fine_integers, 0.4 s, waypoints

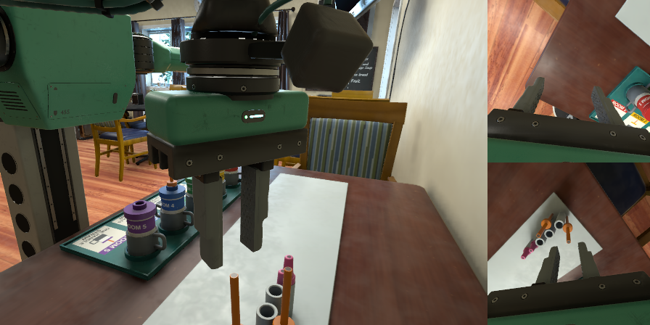R 709 -356 198, -1 2 -100, -53 -85 -1, 29. L 418 432 160, 0 0 -100, 38 -93 0, 72. Base. Camera 791 -539 326, -36 89 -28, 93 38 2
70931,-35591,19832,-30041,8570,169,2880,41788,43204,16044,-30829,-6041,-6,7212,0,0,0

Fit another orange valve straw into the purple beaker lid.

71465,-35830,11857,-30074,8574,69,2880,41772,43243,16028,-30840,-6043,-6,7212,-1,1,-1
